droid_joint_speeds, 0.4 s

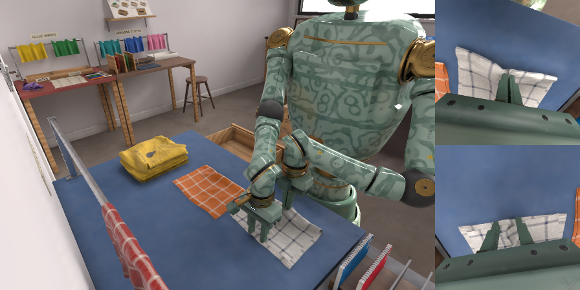R joints 54 -24 -34 39 155 107 3, 519 80 791, 3 0 -100, 5 -100 0, 33. L joints 42 21 -65 110 83 -129 120, 374 67 801, 7 0 -100, -6 100 0, 2. Torso joints 323. Base. Camera 904 426 1376, -52 -69 -50, -78 62 -4

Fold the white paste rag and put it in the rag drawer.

[0.06, 0.02, -0.17, -0.16, 0.27, -0.21, 0.15, 0.70, 0.00, 0.00, 0.00, 0.00, 0.00, 0.00, 0.00, 1.00, 0.000, 0.000, 0.000, 0.000]
